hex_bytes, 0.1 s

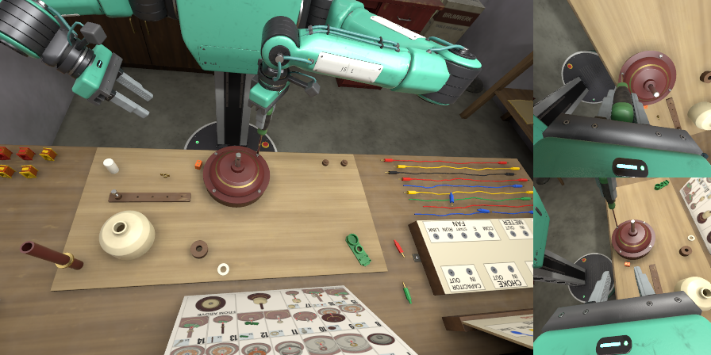R -218 433 422, 67 74 4, 7 -1 -100, 44. L 64 477 453, -1 100 0, -53 -1 -85, 29. Base. Camera 694, 13 86 50, 99 -15 0

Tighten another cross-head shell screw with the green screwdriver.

80080080080080080098D7F580D80180080954AFFB800800800
